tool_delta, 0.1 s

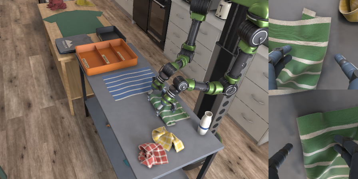R 208 1039 1124, 0 100 1, 93 0 37, 92, tips 0 -55 146, 12 54 147, -12 54 147. L 259 1040 985, 1 100 0, -91 0 -41, 96, tips 0 57 146, 12 -56 147, -12 -55 147. Base. Camera 1083, 4 65 76, 100 -5 0

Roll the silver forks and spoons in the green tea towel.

R500500512500499501501t500500500i500500500m500500500 L500501512500500501501t500501500i500499500m500499500 B500500500
